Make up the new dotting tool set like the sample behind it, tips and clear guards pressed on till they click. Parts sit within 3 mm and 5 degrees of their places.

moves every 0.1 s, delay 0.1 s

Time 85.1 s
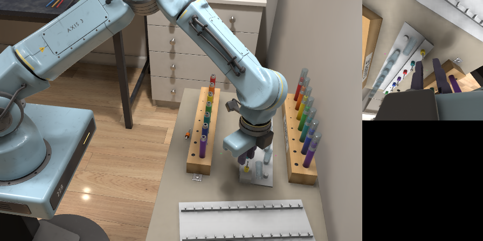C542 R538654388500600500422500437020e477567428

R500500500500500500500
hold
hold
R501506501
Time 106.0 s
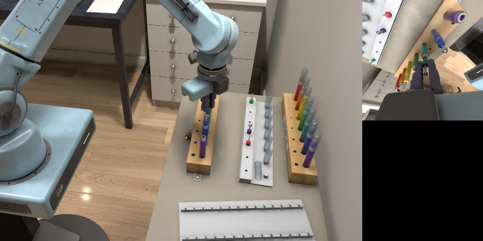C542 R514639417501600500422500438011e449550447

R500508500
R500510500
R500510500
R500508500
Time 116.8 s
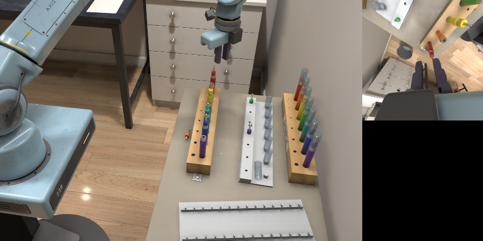C542 R531630460500600500422500437020e454566458

R535530495
R529538496
R524541497
R522538497
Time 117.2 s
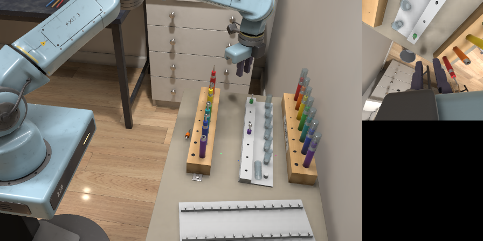C542 R544641458500600500422500437020e465576454

R517529498
R511519498
R505509499
hold
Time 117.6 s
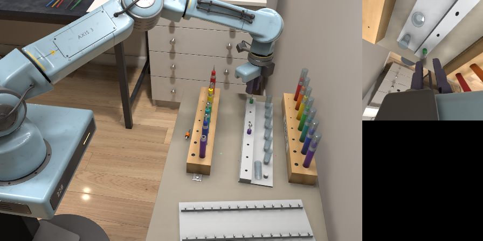C542 R552654457500600500422500437020e473588451

hold
R500507501
R500514500
R500517500
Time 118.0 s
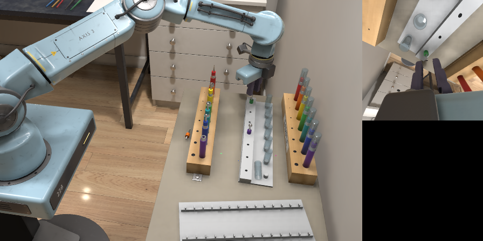C542 R553656457500600500422500437020e473590451

R500515500
R500513500
R499511500
R498506499
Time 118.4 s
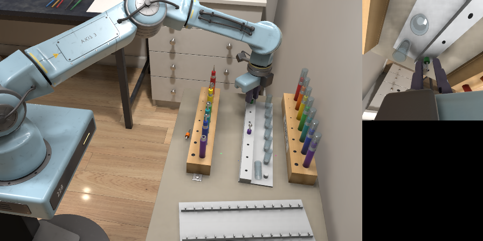C542 R553662457500600500422500437020e474592451

hold
R499499499e499502503
hold
R500500500500501500480
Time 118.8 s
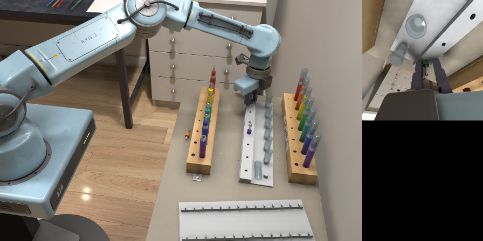C542 R552663456500600500422500437020e473593452

hold
hold
hold
hold
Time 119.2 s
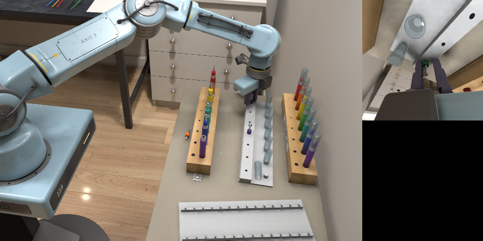C542 R552663456500600500422500438020e473593452

hold
hold
hold
hold
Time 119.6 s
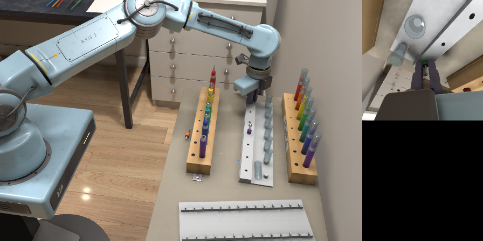C542 R552663456500600500422500438011e473593452

hold
R500489500
R500477500
R499465500
R497458498
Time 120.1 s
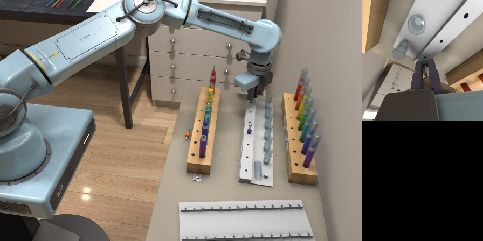C542 R552658456500600500422500438011e473590452

R490455492
R481458485
R471466478
R464475472e469460506
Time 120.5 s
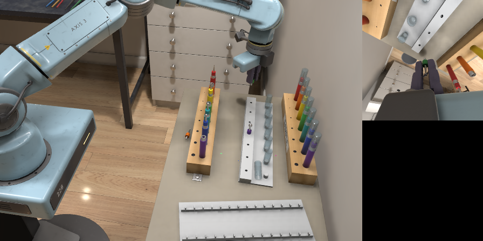C542 R547640453500600501422501438011e467576451

R460485468
R457493466
R458503466499499501500
R461509469
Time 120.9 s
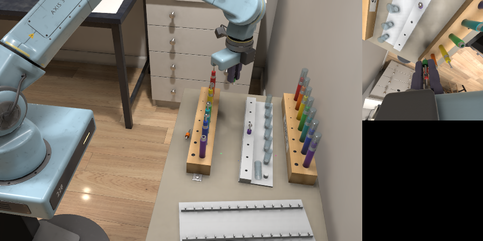C542 R530633439501600501422501438011e454559452

R470509477
R479507484e490493501
R490504492
R497502497
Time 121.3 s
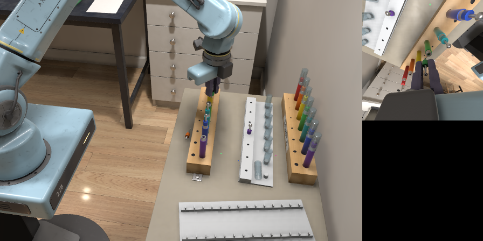C542 R517636429500600501422500437011e447552452

hold
hold
R500502500
R500504500
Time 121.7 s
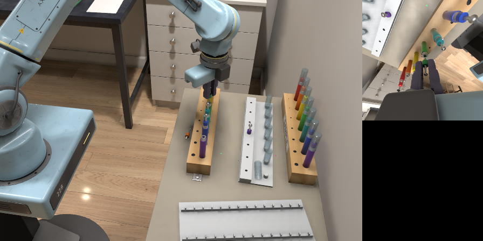C542 R516637428500600500422500437011e446552452

R500506500
R500507500
R500508500
R500509500
